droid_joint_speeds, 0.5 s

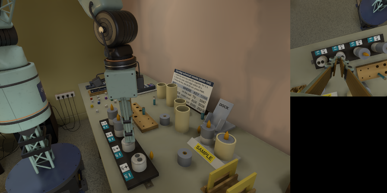R joints 59 51 97 0 32 -36, 458 -701 80, 0 0 -100, 38 93 0, 13. Torso joints 154. Base. Camera 324 -1138 430, 38 82 -42, 89 -44 -6

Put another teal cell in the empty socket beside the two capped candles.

[0.00, 0.01, 0.00, 0.00, 0.00, 0.00, 0.86, 0.000, 0.000, 0.000, 0.000]
